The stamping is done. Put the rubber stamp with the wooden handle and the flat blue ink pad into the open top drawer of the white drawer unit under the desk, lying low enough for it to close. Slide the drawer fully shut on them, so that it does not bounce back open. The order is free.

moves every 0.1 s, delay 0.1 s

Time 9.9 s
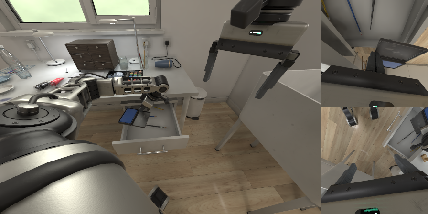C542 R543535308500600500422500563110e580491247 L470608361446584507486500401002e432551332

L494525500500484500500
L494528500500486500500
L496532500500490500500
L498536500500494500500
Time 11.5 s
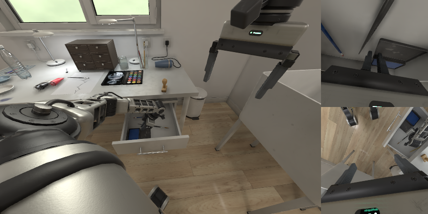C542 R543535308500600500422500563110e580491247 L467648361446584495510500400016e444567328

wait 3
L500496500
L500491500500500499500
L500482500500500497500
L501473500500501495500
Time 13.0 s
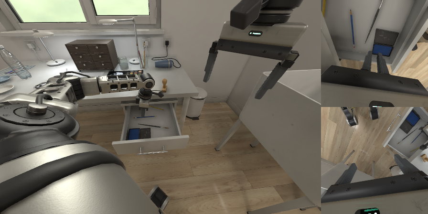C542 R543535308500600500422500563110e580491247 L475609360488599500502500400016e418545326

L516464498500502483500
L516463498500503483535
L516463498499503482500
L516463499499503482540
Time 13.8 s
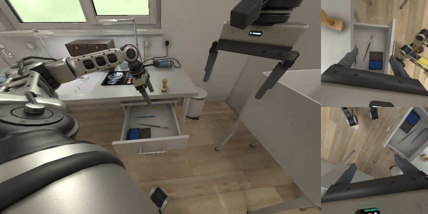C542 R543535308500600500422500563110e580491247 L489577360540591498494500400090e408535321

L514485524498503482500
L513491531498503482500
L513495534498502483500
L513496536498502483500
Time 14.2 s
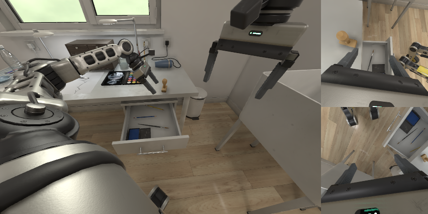C542 R543535308500600500422500563110e580491247 L495572373563577493490499401090e413539324

L512496537498503482500
L512496536498503483500
L511496533499502485500
L509496528499501487500
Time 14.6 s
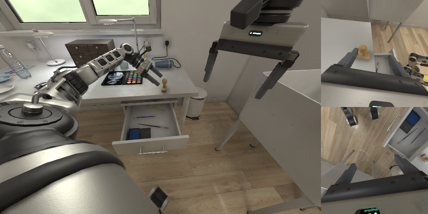C542 R543535308500600500422500563110e580491247 L500570388580559487485499401090e426546330

L506497520499501491500
L504499512500500494500
L501500506
hold
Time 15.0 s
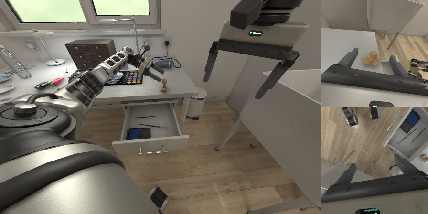C542 R543535308500600500422500563110e580491247 L502569394586550486484500401090e434548333

hold
L500500500
L500501500
L501504500
L503509499
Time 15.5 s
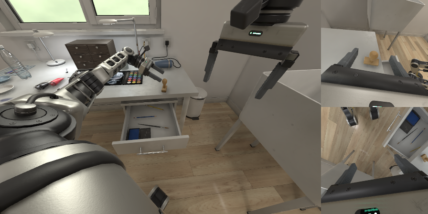C542 R543535308500600500422500563110e580491247 L502570394586550487484500401090e434548333

L507518499e503504501
L509525498
L509529498
L508529498
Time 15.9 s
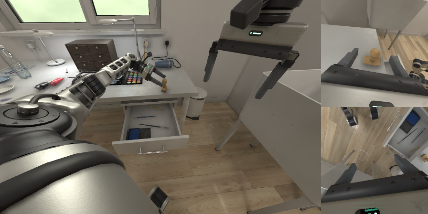C542 R543535308500600500422500563110e580491247 L506580394586550486484500401090e436551333

L505524499
L502517500
L500511500
L500506500
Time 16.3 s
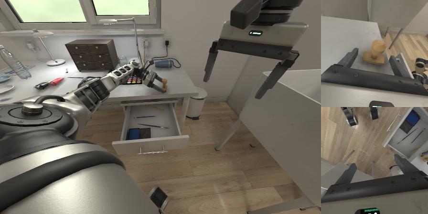C542 R543535308500600500422500563110e580491247 L507588393586550486484500401090e438555332

hold
L500501500
L500500500500500500460
L500500500500500500460
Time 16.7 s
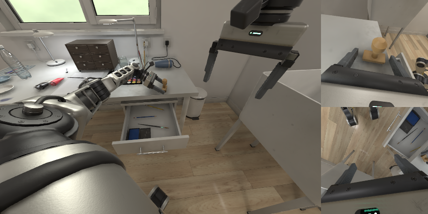C542 R543535308500600500422500563110e580491247 L507589393586550487484500401088e438555332

L500500500500500500460
L500500500500500500460
L500499500500500500490
L500496500500500500490
L499490500500500500490
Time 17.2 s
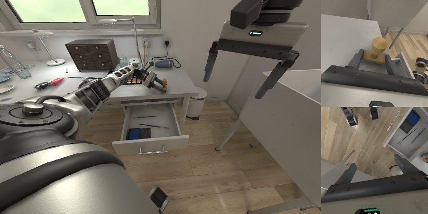C542 R543535308500600500422500563110e580491247 L507589393585550486484500401061e438555332

L497481501
L495476501
L494479500
L495485501
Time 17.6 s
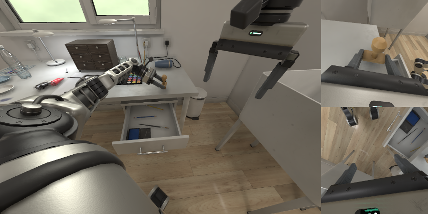C542 R543535308500600500422500563110e580491247 L505581394585550487484500401061e435552333

L498492501
hold
hold
L499500496500502501500
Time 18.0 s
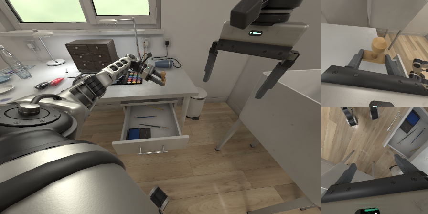C542 R543535308500600500422500563110e580491247 L504578394586550486484500401061e435551333

L499500492501503503500
L499501487502505507500
L498501480502508510500
L497500475503510511500
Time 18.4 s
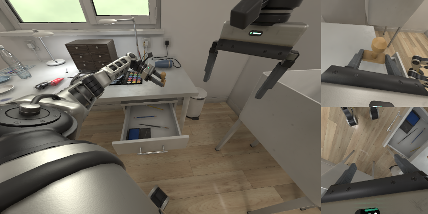C542 R543535308500600500422500563110e580491247 L504578389581557482478501402061e432549332

L496501472504512513500
L496501471504512514500
L497501471505512513500e491489499
L496502473506512512500
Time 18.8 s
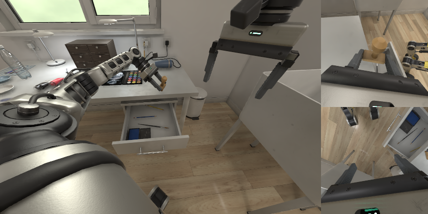C542 R543535308500600500422500563110e580491247 L502578377564572474462501408061e428546331

L496503475506512512500
L496508478507512513500
L496514482508512512500
L496520486508511511500
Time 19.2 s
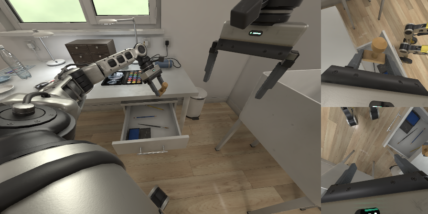C542 R543535308500600500422500563110e580491247 L501581367544586473445501416061e426544331

L495525489508511511500
L496527491509512511500
L496527492509512511500
L496526492510512510500
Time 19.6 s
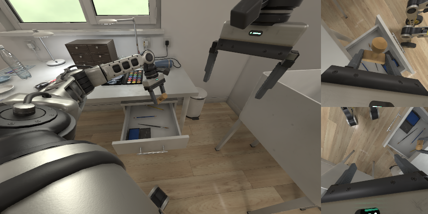C542 R543535308500600500422500563110e580491247 L499592362524595479431501428061e428546331

L496526492511512509500
L497526493511511509500
L497526493511511508500
L497526493512512508500
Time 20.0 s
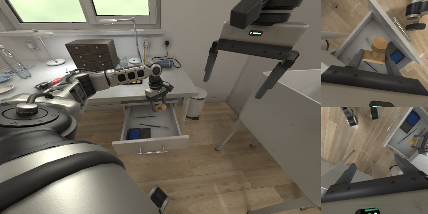C542 R543535308500600500422500563110e580491247 L497604359507599492419501441061e429549331

L497525493512512508500
L498525493512511507500
L498525494512511506500
L498525493513512505500
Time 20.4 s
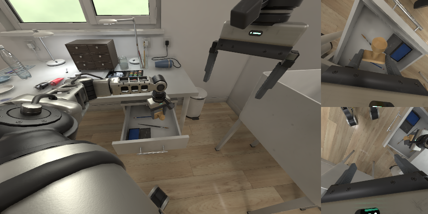C542 R543535308500600500422500563110e580491247 L496615356496599510410501457061e430552330

L498524494514512504500
L499525494513511504500
L499526494513511504500e504509498
L499529496513511504500
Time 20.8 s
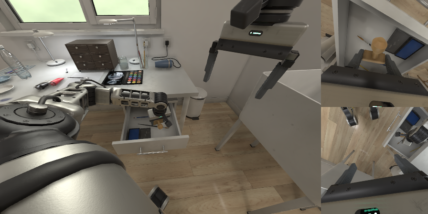C542 R543535308500600500422500563110e580491247 L495626353493595531403501474061e430556329

L500531498512510503500
L500532499509508502500
L500530500507506501500
L500525501504503501500
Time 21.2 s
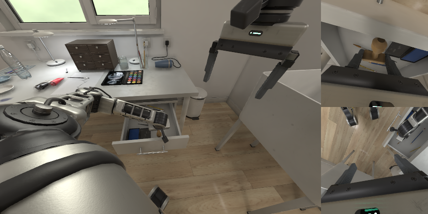C542 R543535308500600500422500563110e580491247 L495640352494588547401500488061e433563327

L500519500502502500500
L500512500
L500506500
L500502501
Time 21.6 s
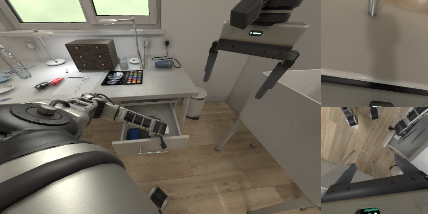C542 R543535308500600500422500563110e580491247 L495648352495587550400500491061e434566326

L500501500500499500514
hold
L500500500
hold
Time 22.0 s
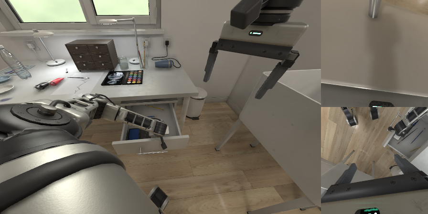C542 R543535308500600500422500563110e580491247 L495648352495587550401500490075e434567326

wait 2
L500497500
L500492500
L500482500
L500473500e494486505
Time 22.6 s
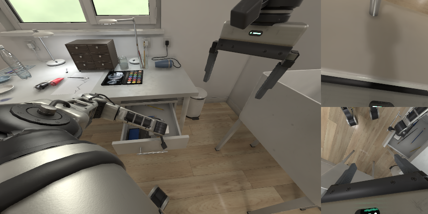C542 R543535308500600500422500563110e580491247 L495645352495587550401500490075e433565326

L500464500e492482506
L499460498500500500492e491482505
L498464489
L496472480500500501468
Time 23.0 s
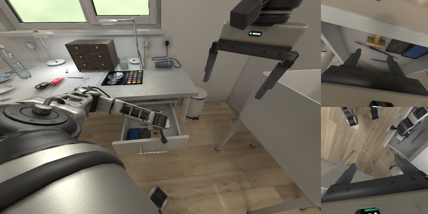C542 R543535308500600500422500563110e580491247 L495629351495587550401500490067e429558328

L493484469
L491495459500500500477
L491502453
L491505453500500500480
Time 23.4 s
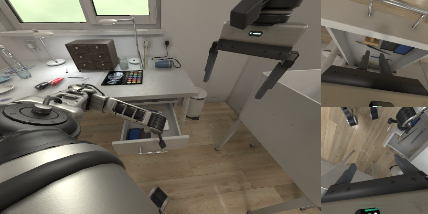C542 R543535308500600500422500563110e580491247 L492623336495587550400500490020e427559326

L492510460e505514495
L493516469
L495521482
L497523493
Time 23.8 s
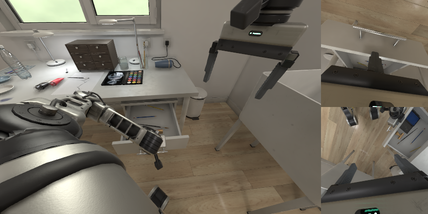C542 R543535308500600500422500563110e580491247 L489629320495586550400500490000e429565324

L499519499
L500513501
hold
hold
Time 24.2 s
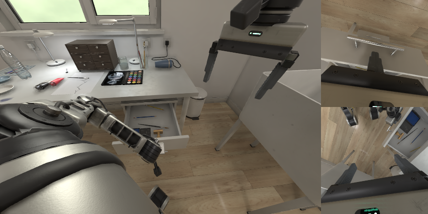C542 R543535308500600500422500563110e580491247 L488636319495586550400500490000e429567323

L500500500
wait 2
L500500502
L499500506
L499500514501501500500
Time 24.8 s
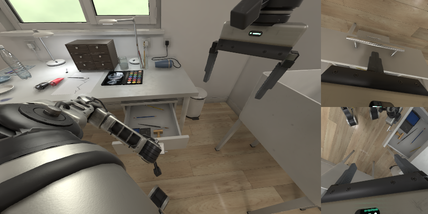C542 R543535308500600500422500563110e580491247 L488636320495587550400500490000e429567323

L499500523503503500500
L499500532505506500500
L498500542508507500500
L499500546509509500500e492484504
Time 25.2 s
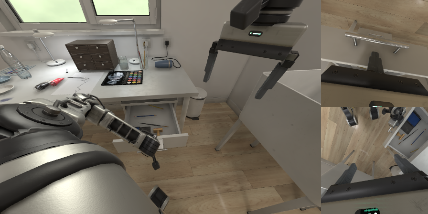C542 R543535308500600500422500563110e580491247 L487636331498584554400500497000e425562324

L498500546509510500500
L498500547509510499500
L498500546509510499500
L497500545509509499500
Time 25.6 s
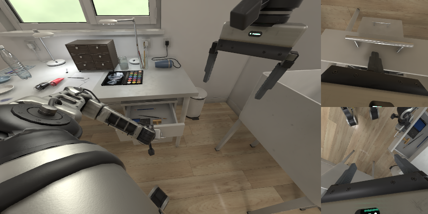C542 R543535308500600500422500563110e580491247 L486637351507576564401500511000e421557324

L497500544509509498500
L496499543508509498500
L496499543507507499500
L495500542505505499500
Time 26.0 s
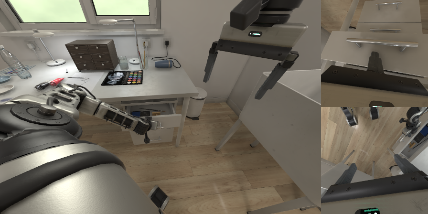C542 R543535308500600500422500563110e580491247 L485637370519567571403500525000e419554324

L496500540503503499500
L496500535
L496500531e508498506
L497500526
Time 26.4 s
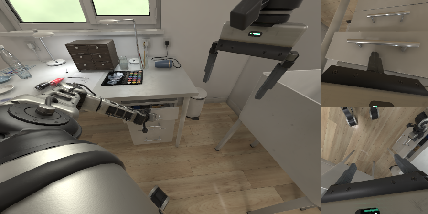C542 R543535308500600500422500563110e580491247 L483637387522565573404501529000e421554326

L497500521
L498500515501500500500
L498500511
L499500507
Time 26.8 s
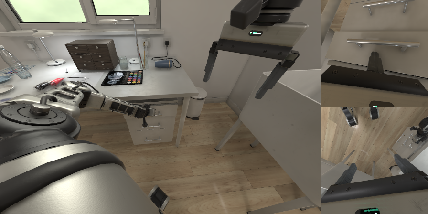C542 R543535308500600500422500563110e580491247 L482637395523564573404500529000e424554327

L499500504
hold
hold
hold
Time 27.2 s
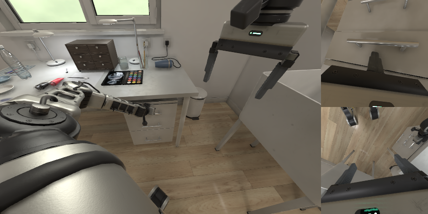C542 R543535308500600500422500563110e580491247 L482637397522564574404500529000e424554327

hold
L500500500
L500500502
L500500505
L500500506
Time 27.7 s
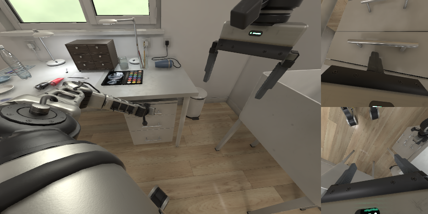C542 R543535308500600500422500563110e580491247 L482637397522564574404500529000e424554327

L500500506
L499500507
L500501500500500500500
L500500500
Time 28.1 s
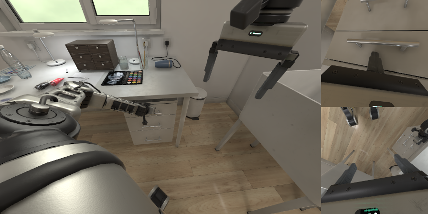C542 R543535308500600500422500563110e580491247 L482637398522565573404500529000e424554327

hold
hold
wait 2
L500500496
L499500490
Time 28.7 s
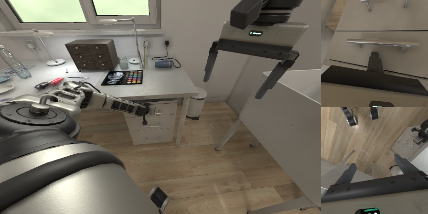C542 R543535308500600500422500563110e580491247 L482637398522564573404500529000e424554327

L498500480
L498498472500500500540
L498496465500500500540
L497496462500500500540
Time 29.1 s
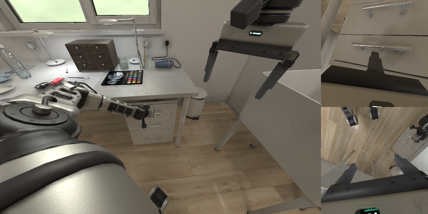C542 R543535308500600500422500563110e580491247 L481636388522564573404500529019e419552324

L497496464500500500540
L498496469500500500540
L499497478500500500537
L499498487
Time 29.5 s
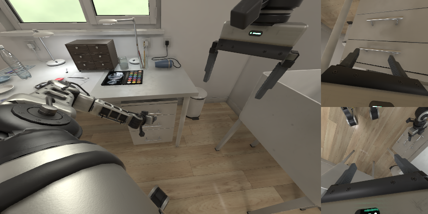C542 R543535308500600500422500563110e580491247 L480634373522564573404500529099e415551322

L500499494
hold
L500501500
hold
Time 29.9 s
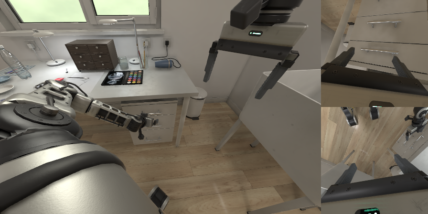C542 R543535308500600500422500563110e580491247 L480634370522564573404500529110e414551322

hold
hold
hold
hold
